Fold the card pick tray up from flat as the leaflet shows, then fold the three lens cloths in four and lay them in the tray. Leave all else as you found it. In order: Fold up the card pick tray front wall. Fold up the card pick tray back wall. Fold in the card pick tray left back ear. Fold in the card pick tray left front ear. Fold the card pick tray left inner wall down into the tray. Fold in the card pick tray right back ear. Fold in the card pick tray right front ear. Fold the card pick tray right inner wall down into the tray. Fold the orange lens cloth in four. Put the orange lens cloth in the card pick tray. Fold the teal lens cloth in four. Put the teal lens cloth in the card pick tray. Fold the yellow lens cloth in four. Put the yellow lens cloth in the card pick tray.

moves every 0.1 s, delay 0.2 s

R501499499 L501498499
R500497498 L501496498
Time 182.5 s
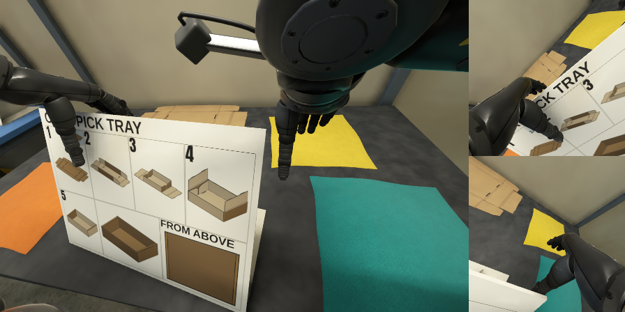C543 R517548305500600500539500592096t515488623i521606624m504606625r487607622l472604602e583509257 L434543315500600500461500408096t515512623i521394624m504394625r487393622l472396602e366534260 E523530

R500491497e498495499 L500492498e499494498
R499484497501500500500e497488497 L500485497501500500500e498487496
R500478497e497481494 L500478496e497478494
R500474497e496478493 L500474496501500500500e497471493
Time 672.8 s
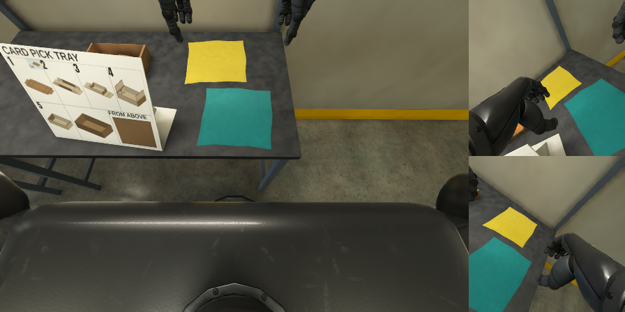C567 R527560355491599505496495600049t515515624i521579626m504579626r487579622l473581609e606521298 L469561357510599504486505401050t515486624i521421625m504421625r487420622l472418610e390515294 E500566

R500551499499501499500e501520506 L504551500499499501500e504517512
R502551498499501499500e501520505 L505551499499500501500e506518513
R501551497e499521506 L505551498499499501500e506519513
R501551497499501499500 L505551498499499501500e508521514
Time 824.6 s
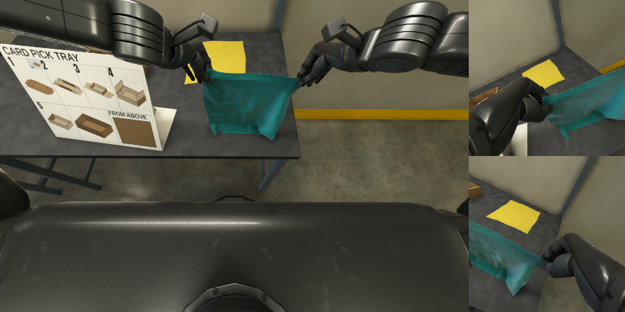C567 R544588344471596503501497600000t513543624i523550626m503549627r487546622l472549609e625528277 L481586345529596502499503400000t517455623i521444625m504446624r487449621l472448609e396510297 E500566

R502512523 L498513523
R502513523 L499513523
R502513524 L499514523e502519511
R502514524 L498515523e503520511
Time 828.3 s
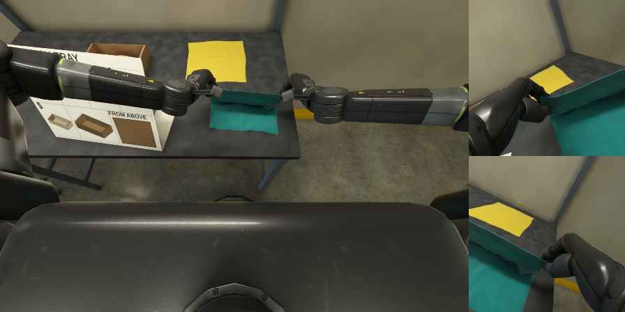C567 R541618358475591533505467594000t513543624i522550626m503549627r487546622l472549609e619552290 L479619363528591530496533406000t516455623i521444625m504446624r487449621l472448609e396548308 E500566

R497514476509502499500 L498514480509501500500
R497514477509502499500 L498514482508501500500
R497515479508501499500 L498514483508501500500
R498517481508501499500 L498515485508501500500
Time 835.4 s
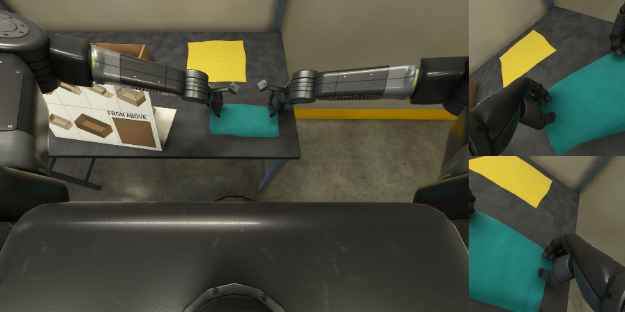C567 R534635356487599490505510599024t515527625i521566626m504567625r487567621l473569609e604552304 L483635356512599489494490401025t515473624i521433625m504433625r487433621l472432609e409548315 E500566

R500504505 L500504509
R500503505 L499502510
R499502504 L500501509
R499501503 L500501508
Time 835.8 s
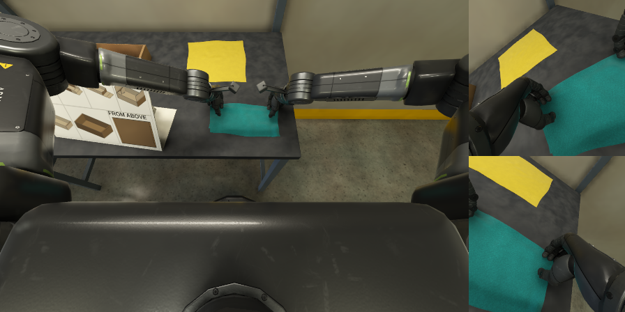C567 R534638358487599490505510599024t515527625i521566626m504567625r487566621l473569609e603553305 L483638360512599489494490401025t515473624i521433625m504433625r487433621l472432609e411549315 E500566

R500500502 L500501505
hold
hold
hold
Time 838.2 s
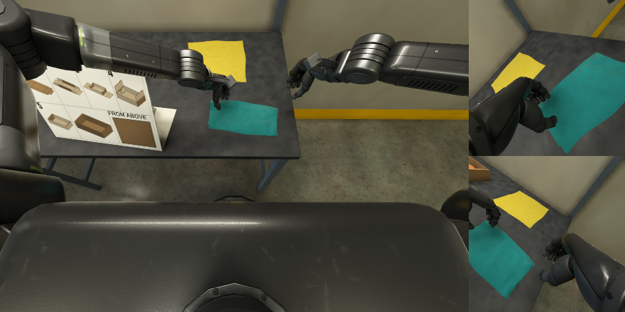C567 R546603353477597501482495598029t515525625i521569626m504569625r487570621l473572609e622539284 L487626359505599490460493409042t515482624i521425625m504425625r487424621l472422609e409540315 E500566

R513450489506490504500e513495468 L507494493502519501500
R507450491505491503500e507492478 L510497494502519500500
R503450493504491502500 L512499494502519500500
R502452493503492502500 L511499494502519500500e503506503
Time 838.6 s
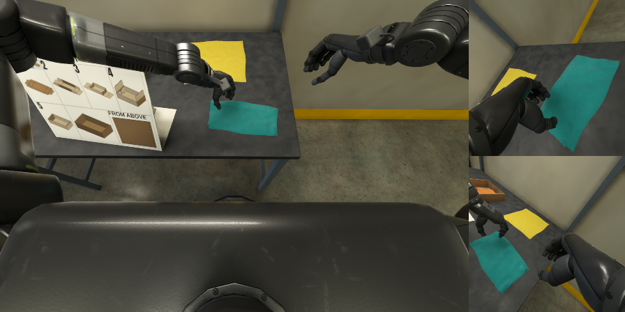C567 R553584349471595506469485594029t515525625i521569626m504569625r487570621l473572609e630538269 L489623357502600492438495422047t515484624i521422625m504422625r487422621l472420609e409536315 E500566

R502451492504492502500 L511498494503519500500e501509502
R502451492504492502500 L511499494503519500500e504507503
R502450492504492501500 L512499493503520500500
R502453493503492501500 L512499493502520500500
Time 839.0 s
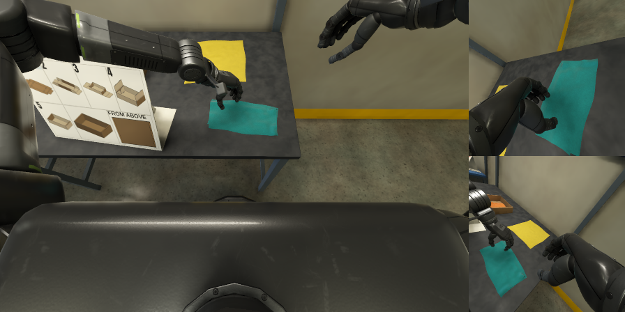C567 R554565346468594508459479589029t515525625i521569626m504569625r487570621l473572609e631535264 L494623355500600495420497440047t515484624i521422625m504422625r487421621l472419609e411536315 E500566

R501468495502495501500 L511499493502520500500
R499485497 L511500494502519500500
L510503495502518500500
L509506495501517500500
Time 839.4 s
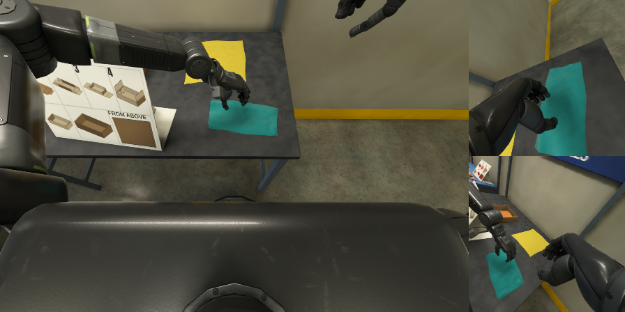C567 R555550344465593509452475584029t515525625i521569626m504569625r487570621l473572609e631533263 L499623353498600498407498462047t515484624i521422625m504422625r487421621l472419609e413540316 E500566

L508508495500516500500
L508508496500516500500
L508508497500515500500
L508508496500516500500
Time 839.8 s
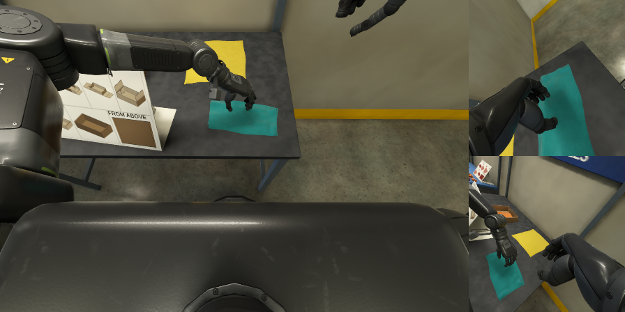C567 R555550344465593508452475584029t515525625i521569626m504569625r487570621l473572609e631533262 L503626352498600499401498484047t515484624i521422625m504422625r487421621l472419609e414548317 E500566

L508508496500516500500e514515503
R499499499 L507507496500514499500e512513502
L505505497500509499500
hold
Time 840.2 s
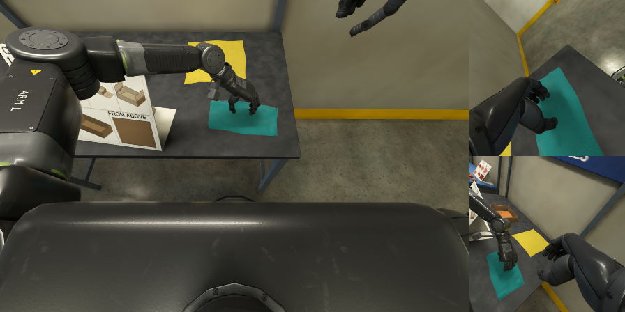C567 R555550344465593508452475584029t515525625i521569626m504569625r487570621l473572609e631533262 L506629351498600500400498505047t515484624i521422625m504422625r487421621l472419609e419555318 E500566

hold
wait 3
L499499500
hold
hold
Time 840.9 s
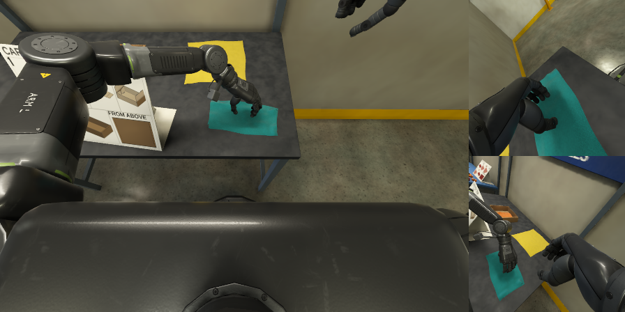C567 R555550344465593508452475584029t515525625i521569626m504569625r487570621l473572609e631533262 L507630350498600500401498510047t515484624i521422625m504422625r487421621l472419609e421558318 E500566

hold
L498508501501501500500
L497516502
L497517501501501499500
L499511500
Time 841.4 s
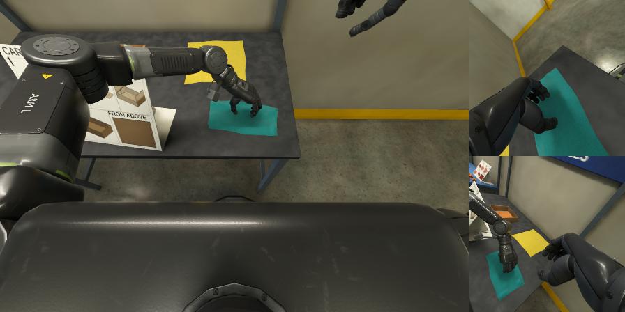C567 R555550344465593508452475584029t515525625i521569626m504569625r487570621l473572609e631533263 L507632351498600500401498511047t515484624i521422625m504422625r487421621l472419609e421558318 E500566

L499507500
L499506499
hold
hold
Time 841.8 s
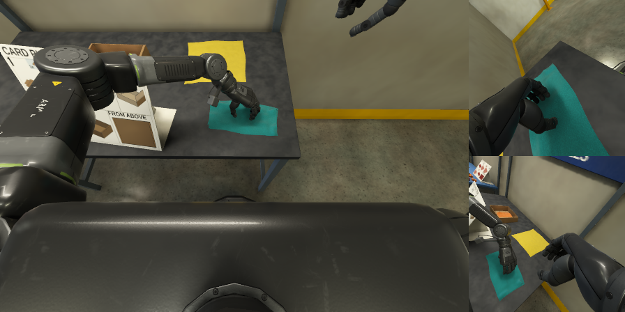C567 R555550344465593508452475584029t515525625i521569626m504569625r487570621l473572609e631533262 L507637351499600501401499511047t515484624i521422625m504422625r487421621l472419609e422562318 E500566

hold
L499499499
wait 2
L499500499
L499502499
L499503499
L500503499
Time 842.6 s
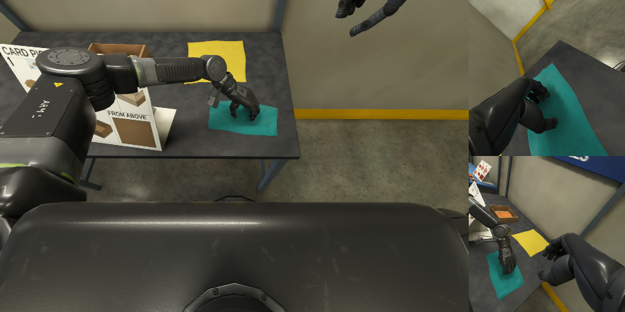C567 R555550344465593508452475584029t515525625i521569626m504569625r487570621l473572609e631533262 L506638351499600501401499511047t515484624i521422625m504422625r487421621l472419609e422563318 E500566

L499503500
L499504500
L499504499
L499504499
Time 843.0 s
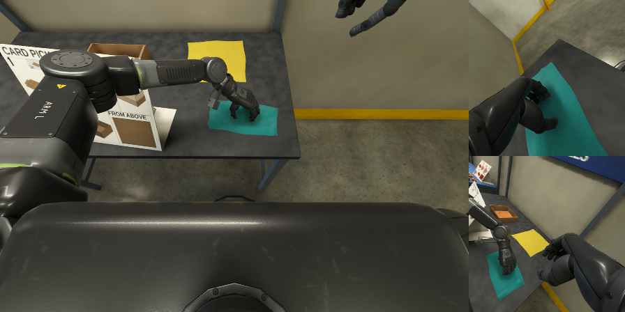C567 R555550344465593508452475584029t515525625i521569626m504569625r487570621l473572609e631533262 L506639351499600501401499511048t515484624i521422625m504422625r487421621l472419609e422564318 E500566

hold
L498504499m499499501
hold
Li500498501
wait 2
Lt501500500
L498503499m500498500
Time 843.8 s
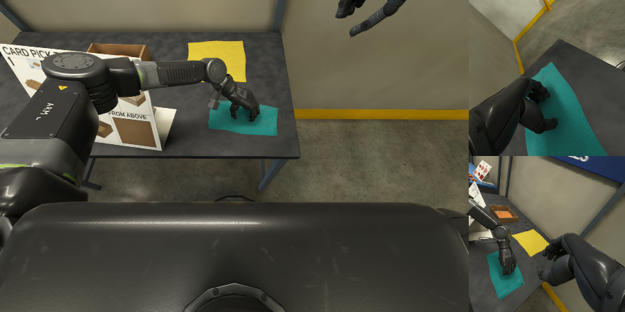C567 R555550345465593508452475584029t515525625i521569626m504569625r487570621l473572609e631533263 L507640352500600501401500512047t515485624i521423625m504422625r487421621l472419609e422565318 E500566

L498503499500500500500i500497500
Lt500497500i500502500m500502500r500503500l500502500
Lt500495500i500505500m500505500r500505500l500505500
hold
Lt500495500i500505500m500505500r500505500l500505500
L498504499t500496500i500506500m500505500r500505500l501505500
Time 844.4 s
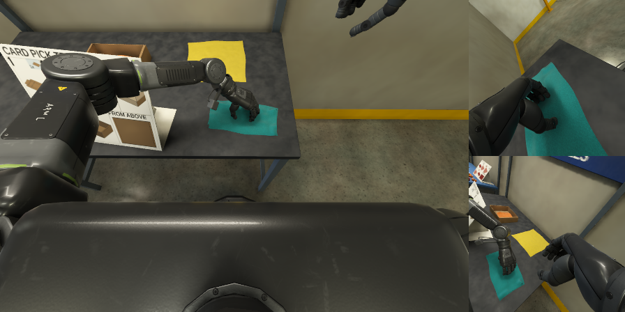C567 R555550344465593508452475584029t515525625i521569626m504569625r487570621l473572609e631533263 L507640351501600501401501511045t515484624i521424626m504423625r487424621l472421609e422565317 E500566

Lt500496500m500505500r500505500l501505500
Lt500496500i500506500m500505500r500505500l500505500
L498503499t500495500i500506500m500505500r500505500l500505500
Lt500495500i500506500m500505500r500505500l500505500
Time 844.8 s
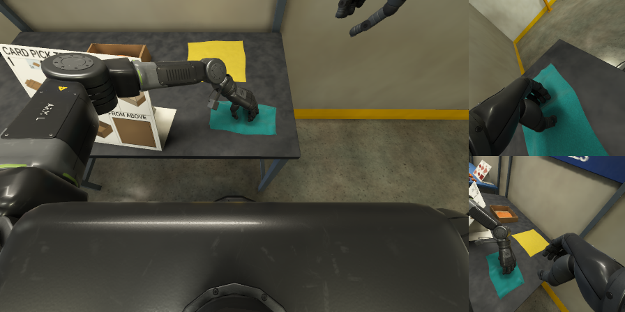C567 R555550345465593508452475584029t515525625i521569626m504569625r487570621l473572609e631533263 L507640352501600501401501511035t515480624i521429626m504430625r487430621l473428609e422565318 E500566

L498504499t500495500i500506500m500505500r500505500l500505500
Lt500495500i500506500m500505500r500505500l500505500
Lt500494500i500506500m500505500r500505500l500505500
L498503499t500494500i500506500m500505500r500505500l500505500
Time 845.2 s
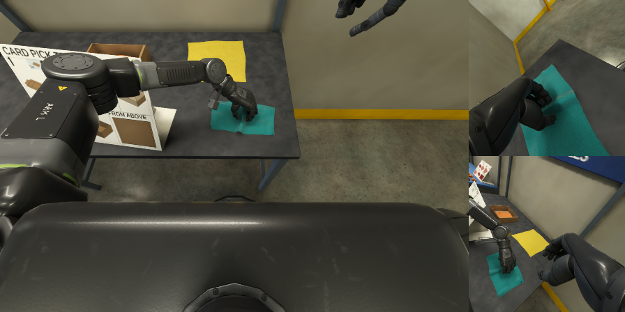C567 R555550344465593508452475584029t515525625i521569626m504569625r487570621l473572609e631533263 L507640351501600501401500511025t515476625i521436626m504435625r487436621l472434609e422565317 E500566

Lt501494500i500506500m500505500r500505500l500506500
Lt501494500i500506500m500505500r500505500l500506500
L497504499t500493500i500507500m500505500r500505500l500506500
L497504499t500493499i500507499m500505500r500505500l500506500
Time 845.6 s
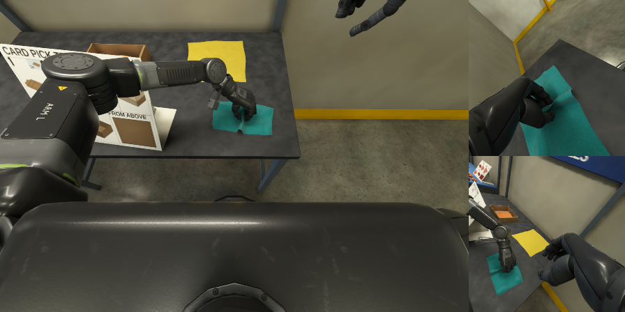C567 R555550344465593508452475584029t515525625i521569626m504569625r487570621l473572609e631533263 L507640352501600501401500511013t515470625i521442626m504441625r487442622l472441609e422565318 E500566

Lt500493499i500508498m500505500r500505500l500506500
Lt500492499i500504499m500506500r500506500l501505500
L498503499t500497499m500506499
Lt501493498i499505499m500502499
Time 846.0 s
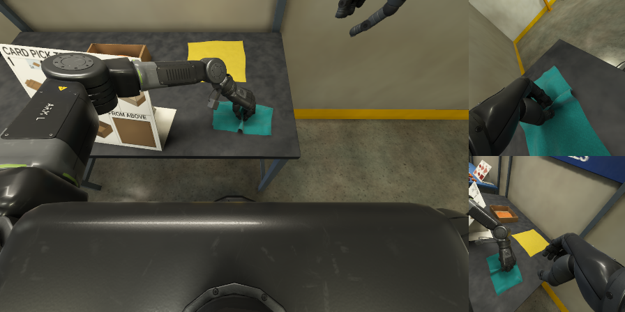C567 R555550345465593508452475584029t515525625i521569626m504569625r487570621l473572609e631533263 L507640352501600501401500511004t515466625i521448626m504447626r487448622l472448610e422565318 E500566

Lt502483494i499510496m501504497
Lt503475491i498514495m501506497
Lt503472490i498515494m501507497
L498503499
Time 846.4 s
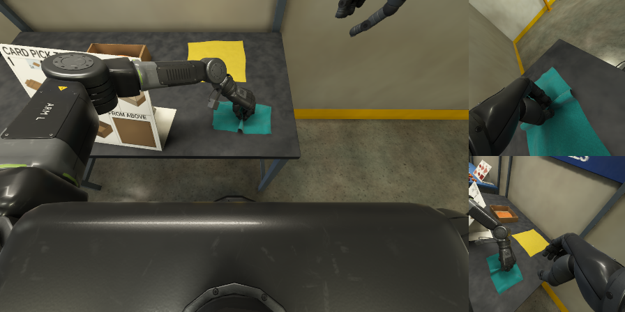C567 R555550344465593508452475584029t515525625i521569626m504569625r487570621l473572609e631533263 L507640352500600501401500511001t515465625i521449626m504449625r487453622l473451610e422565318 E500566

hold
Li503516494m500507496
hold
hold
L498504498
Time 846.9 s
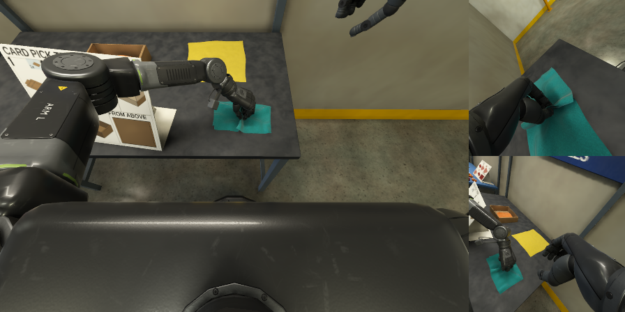C567 R555550345465593508452475584029t515525625i521569626m504569625r487570621l473572609e631533263 L507640352500600501401500511000t514463625i517448626m504449626r487453622l473451610e422565318 E500566

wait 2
L499496499t503476490i501515494
L498493499499499501500t503477491m501507497
L498490499499498500500t503478492i501514495
L498489499499498500500m500506497
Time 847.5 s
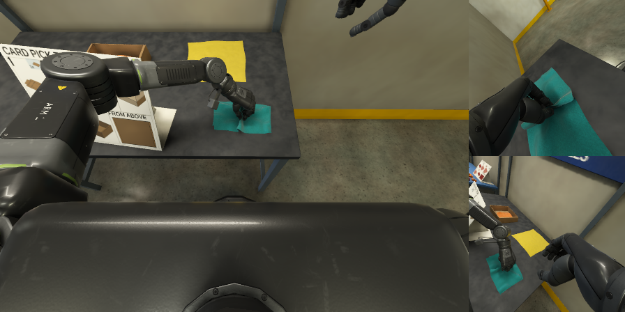C567 R555550344465593508452475584029t515525625i521569626m504569625r487570621l473572609e631533263 L507639351500600501401500512000t515463625i519449626m504450626r487453622l473451610e422565317 E500566

L499486499t502479492
L500484499
L500483500i498513495
L500483500
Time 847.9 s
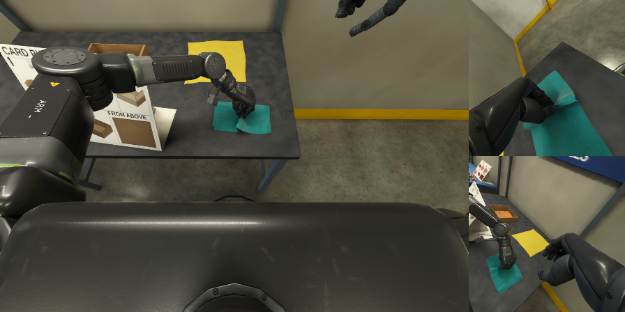C567 R555550344465593508452475584029t515525625i521569626m504569625r487570621l473572609e631533263 L506635351500600500400500509000t516463625i522449626m503450626r487453622l473451610e421563318 E500566

L499483499
L499482499e499487502
L499482499
L500482499
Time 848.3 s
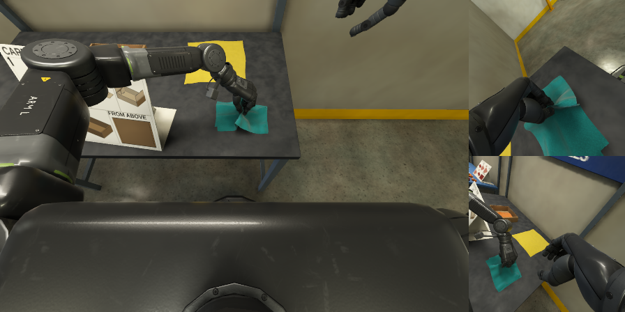C567 R555550344465593508452475584029t515525625i521569626m504569625r487570621l473572609e631533262 L507629351500600500400500509000t516463625i522449626m503450626r487453622l473451610e420560318 E500566

L499483499
L499481499
L499480500
L500480499t501480492
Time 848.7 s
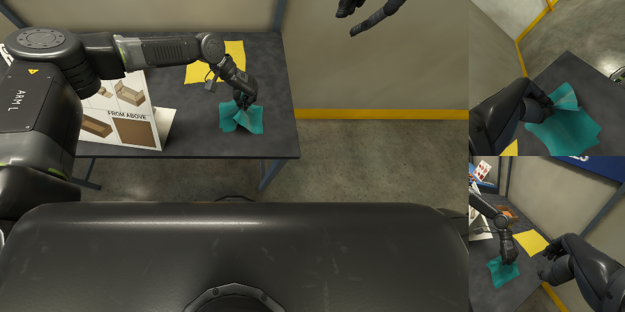C567 R555550344465593508452475584029t515525625i521569626m504569625r487570621l473572609e631533262 L507622351500600500400500509000t516463625i522449626m503450626r487453622l473451610e419555318 E500566

L499481499
L499481499
L499481499
L499480499e501487501
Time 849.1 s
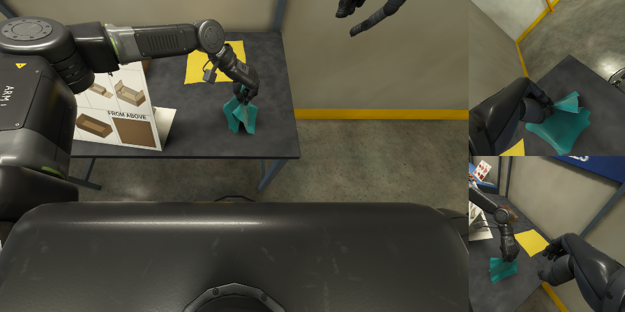C567 R555550344465593508452475584029t515525625i521569626m504569625r487570621l473572609e631533262 L507615351500600500400500509000t516463625i522449626m503450625r487453622l473451610e418551318 E500566

L499480499
L499480499
L499481499
L499482499
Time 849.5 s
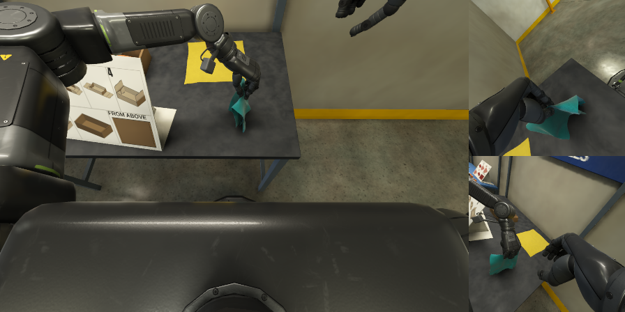C567 R555550344465593508452475584029t515525625i521569626m504569625r487570621l473572609e631533262 L507608351500600500400500509000t516463625i522449626m503450625r487453622l473451610e417547318 E500566

L499488499
hold
L499498499
hold
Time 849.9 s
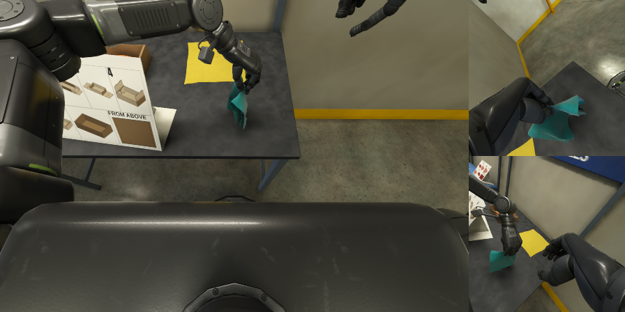C567 R555550344465593508452475584029t515525625i521569626m504569625r487570621l473572609e631533262 L507602351500600500400500509000t516463625i522449626m503450625r487453622l473451610e417544318 E500566

hold
hold
hold
hold
